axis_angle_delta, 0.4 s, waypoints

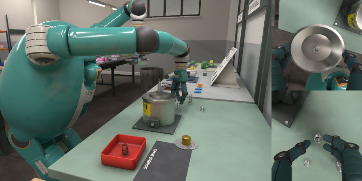R 545 84 53, 0 0 -100, -40 91 0, 28, tips 0 -23 146, 12 22 147, -12 22 146. L 341 135 239, -2 0 -100, 0 -100 0, 114, tips 0 66 146, 12 -65 147, -12 -65 147. Base. Camera 440 -880 333, -10 97 -24, 99 11 -1

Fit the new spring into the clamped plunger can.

right position: 0.0 0.0 -2.1; rotation: 0.58 -0.80 0.12 0.1; thumb: 0.0 0.0 0.0; index: 0.0 0.0 0.0; middle: 0.0 0.0 0.0
left position: 0.0 0.0 0.0; gripper: 9.9; thumb: 0.0 -1.3 0.2; index: 0.0 0.9 0.2; middle: 0.0 1.0 0.2
